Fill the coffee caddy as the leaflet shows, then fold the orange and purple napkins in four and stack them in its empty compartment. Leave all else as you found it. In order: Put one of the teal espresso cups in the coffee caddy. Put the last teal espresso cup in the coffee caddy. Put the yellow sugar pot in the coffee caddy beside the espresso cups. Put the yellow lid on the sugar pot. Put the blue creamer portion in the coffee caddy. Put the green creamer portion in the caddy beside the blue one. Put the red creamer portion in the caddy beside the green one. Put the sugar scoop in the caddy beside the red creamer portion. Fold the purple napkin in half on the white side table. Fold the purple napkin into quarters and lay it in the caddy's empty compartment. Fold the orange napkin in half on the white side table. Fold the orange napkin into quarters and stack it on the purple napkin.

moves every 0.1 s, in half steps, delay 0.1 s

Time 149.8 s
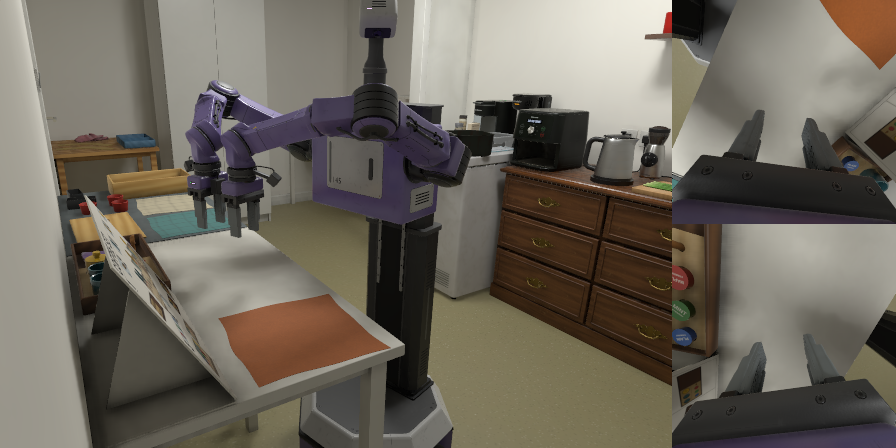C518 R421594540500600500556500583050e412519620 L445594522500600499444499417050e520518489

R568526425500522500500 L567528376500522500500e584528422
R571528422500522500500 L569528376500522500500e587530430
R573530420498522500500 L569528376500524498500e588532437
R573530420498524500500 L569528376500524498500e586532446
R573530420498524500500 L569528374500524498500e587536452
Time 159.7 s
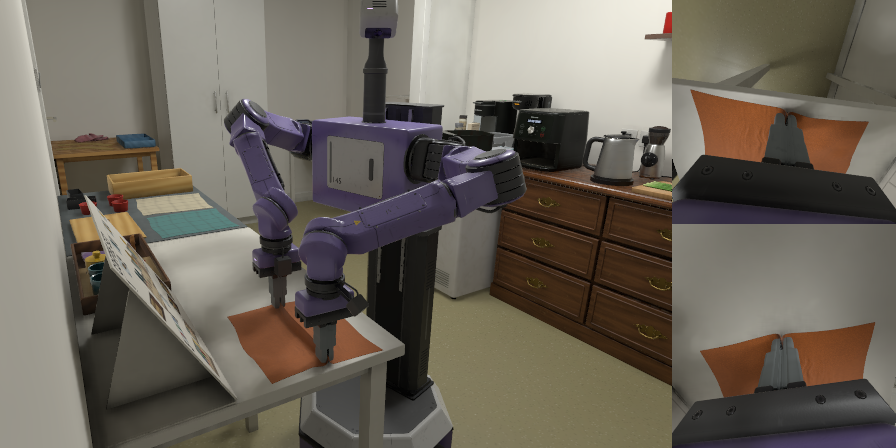C518 R468622486500600500588500548002e443530557 L496623437500600500412500453002e572544461

hold
hold
hold
hold
R499482506 L499480506
R498462513e490478514 L500460512
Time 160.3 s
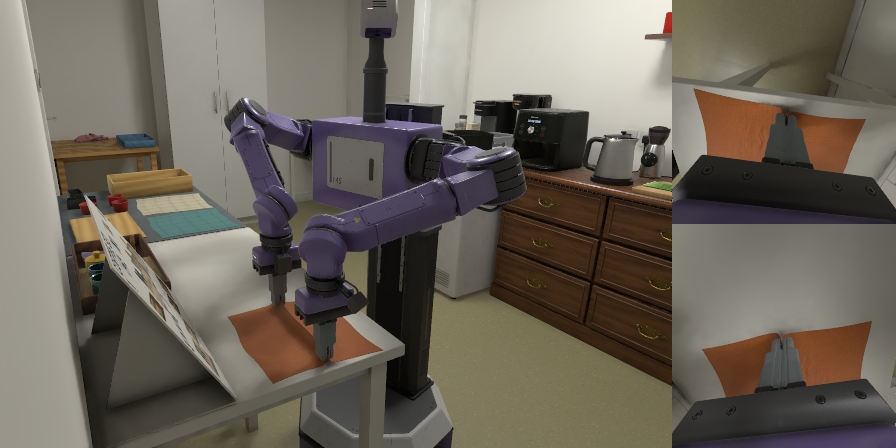C518 R468622487500600500588500548002e443529557 L495622437500600500412500453002e572544461

R498434521e485458527 L500432520
R499414531502500500500e484446535 L499412529
R499402541e481438544 L499400539502500498500
R497402551 L499402551
R496412570503498495500 L499412571503498495500
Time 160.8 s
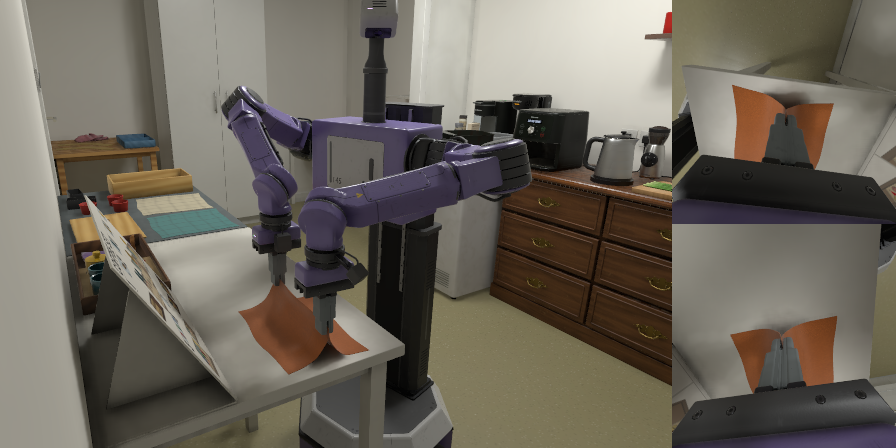C518 R468609491500600500588500547002e440520563 L495609441500600500412499453002e575538462

R494426590505498493500 L496426592505498493500
R493446609506498491500 L495446611506498491500e493468507
R491462621508498490500 L496464623506498489500
R492476627508498488500e446474597 L497476629506498489500
R491482630510496488500e447482601 L497482633508498486500
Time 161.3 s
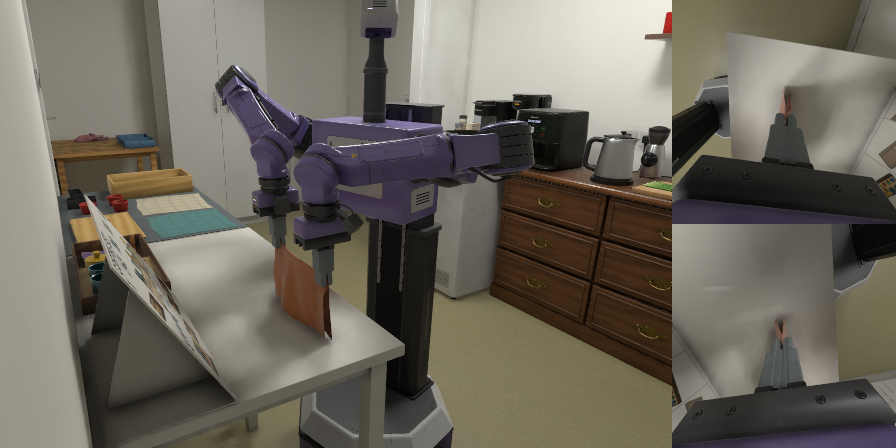C518 R467594509504600502587496548002e433508579 L495595459504600502413504452002e576531464

R491486630508496488500e450490604 L498484635508498486500
R491486632508496488500e454494608 L498484635508496486500
R491486632508498488500e459500611 L498486635508496488500
R492486627510498488500e465506612 L497486631508496488500
R495488609508498490500e473510598 L498488612506498491500
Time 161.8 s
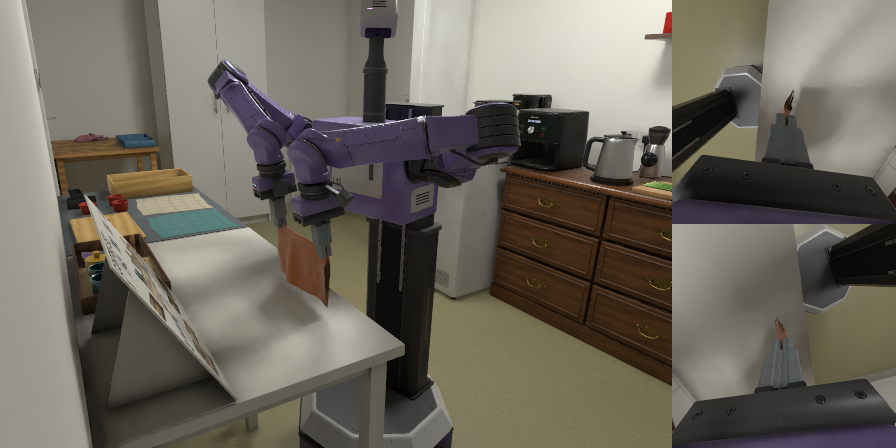C518 R465591535512599506586487550002e423506600 L494591485512599507414514450002e569523466

R497492584507498493500 L497490586505498493500
R497494551505498495500 L499494553
L501498526504500497500
R499500508
hold
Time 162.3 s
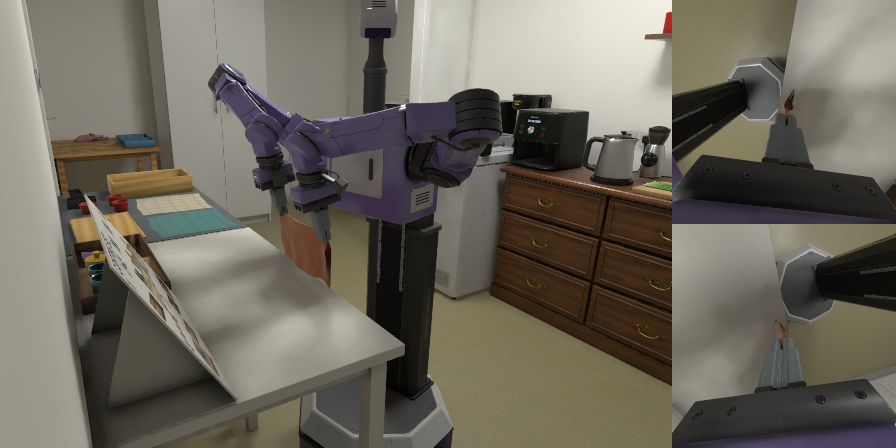C518 R465589551517598510584480550002e419507615 L494589502517598510416519450002e562519468

hold
hold
R498504500 L498504500
R491518496501500496500 L491518496503500495500
R482538489504500491500 L482538489504500491500
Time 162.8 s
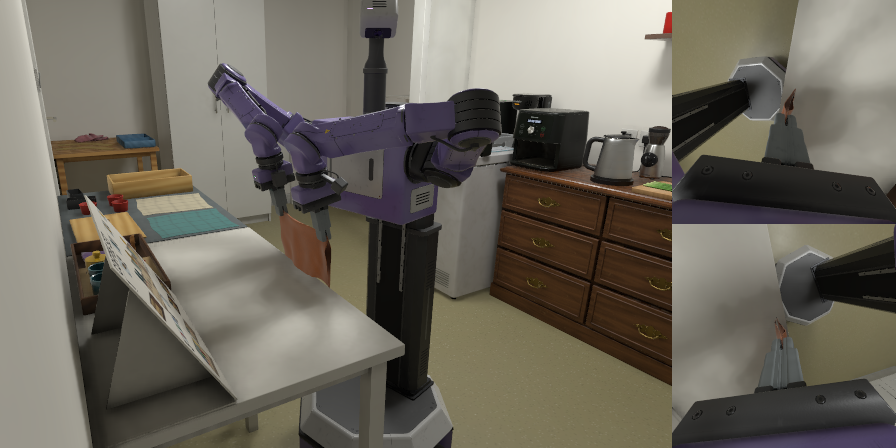C518 R465589551517598510584480550002e419508615 L494589502517598510416520450002e562519468

R466556480508500488500 L468558479508500486500
R455570474510500486500 L454570472508500486500
R443572465508500486500 L443572465508500486500e422546498
R436570463506500487500 L436570463508500488500e423552500
R434566461506500489500 L434566461506500491500e420552506
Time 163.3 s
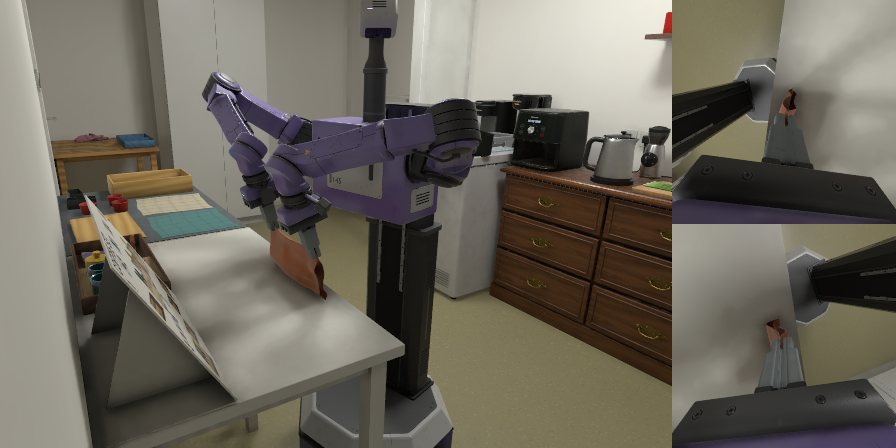C518 R458600547525596515582471549002e415514610 L487600498525596515418529451002e551524468

R434564463506500491500 L434564461506498491500e426554509
R437562465506500491500 L438562462504500491500
R441560464504500491500 L440560462504500491500
R445556465504500491500e490552465 L443556465505500493500
R448550469505500493500 L448550469505500493500
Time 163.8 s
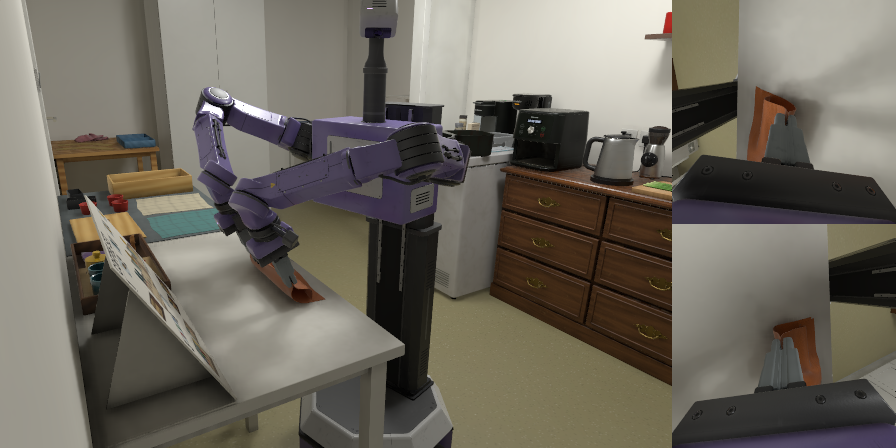C518 R445613539532593520580462547002e411525602 L474613490533593520420538453002e535535470

R454542472503500493500 L452542472503500493500
R461532476503500493514 L461534476503500493514
R475522484 L473522485
hold
hold
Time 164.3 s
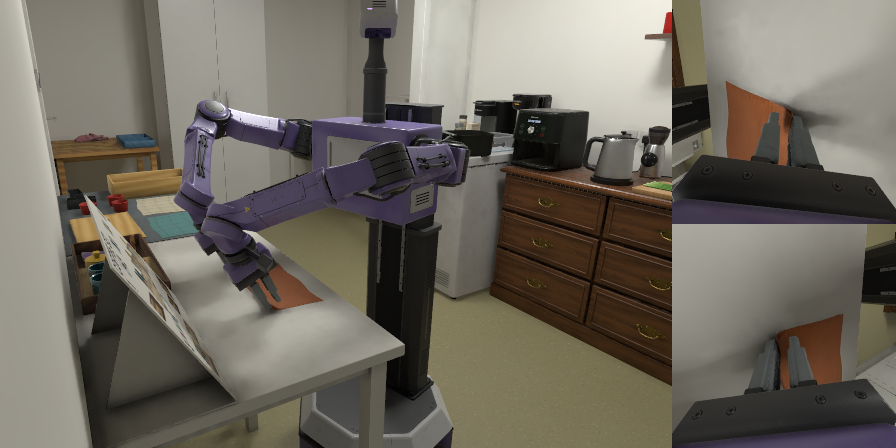C518 R436621534537590522577457546016e410533596 L465621485537590522423544454016e524543475

R500500500
hold
hold
R484494491499500504500 L486494490499500504500
R471486483496500509500 L473486483496498509500
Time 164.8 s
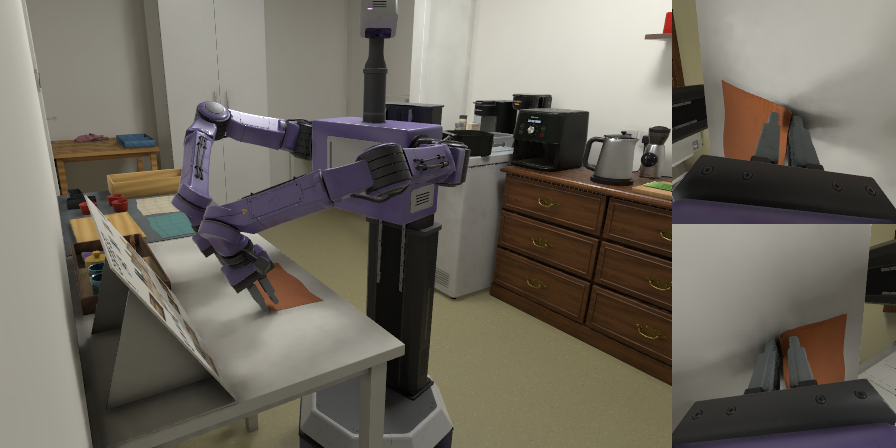C518 R435622533537590522577457546016e410533595 L464622485537590522423543454016e523544476

R459468475489494518500 L470468481489492516500
R457452473484486523500 L479452487482486524500
R461446474480474526500e505466515 L503444504480476526500e563440468
R469450477480466524534 L522446518480468526534e577436466
R478466478481460520500 L538460532483460519500e580442469
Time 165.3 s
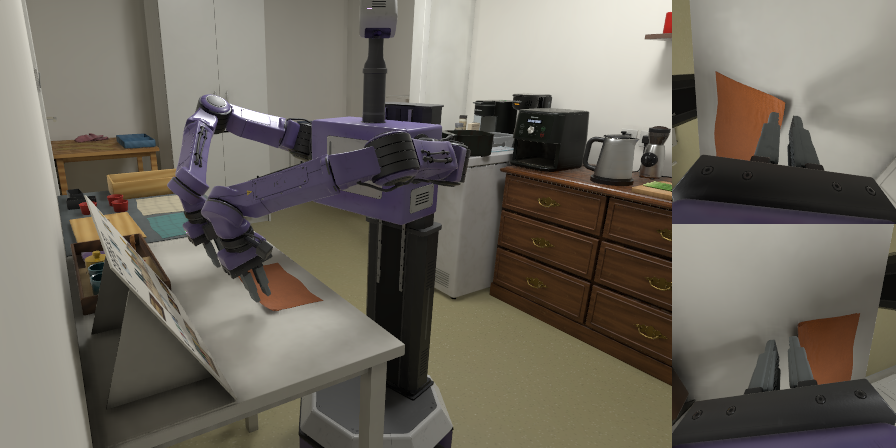C518 R427614529523596517577471556016e411529596 L461614483524596516423528444016e526538474

R485480474484454513500 L546474543486454515500e571446479
R495494472487452508500 L546488553492450512500e564458484
R507502468491450504500 L541496562498450511500e557466488
R516506467492450503500 L536500565500450512500e549472491
R524506465492450501500 L530500568502450512500
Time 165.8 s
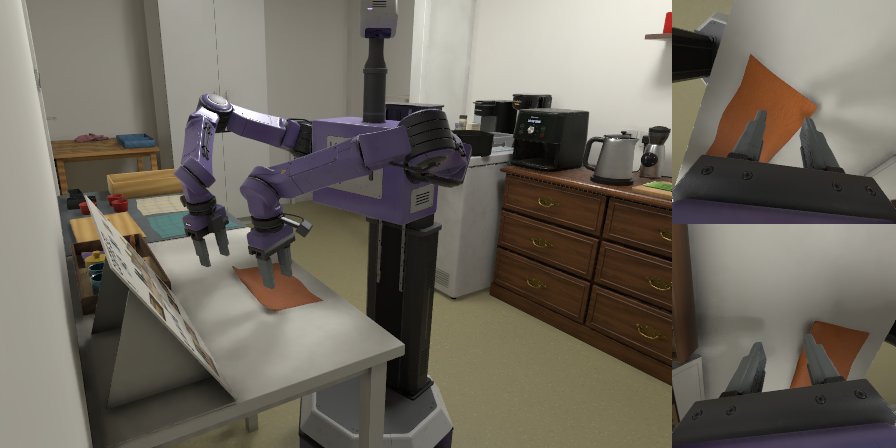C518 R426611523511599512557484581050e412528595 L469610492508599513443515419050e541528469

R529508466492450501500 L526502566500448514500
R533506468492450501500 L522502565500450514500
R537506471492450501500 L518504564499450514500
R542506472492450501500 L513504561499450516500e513466514
R544506476492448501500 L510506557497450517500e504462520
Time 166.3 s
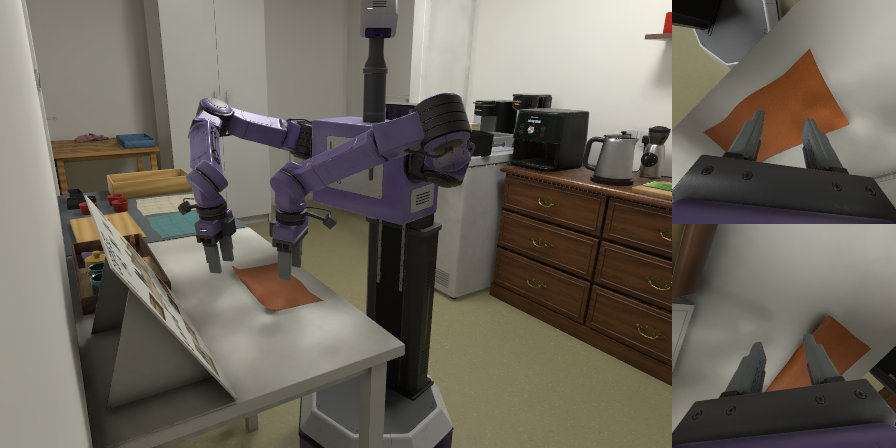C518 R432613516506599510525489596050e413530589 L474611505493599513474511404050e548521470

R547504479492448501500 L508504555497450517500e494458525
R550504483492450501500 L505506552495450515500e482450536
R552504487492450501500 L503506548495450515500
R553504491492450501500 L500506545493450516500
R555504492492450499500e502514487 L499506541491450516500
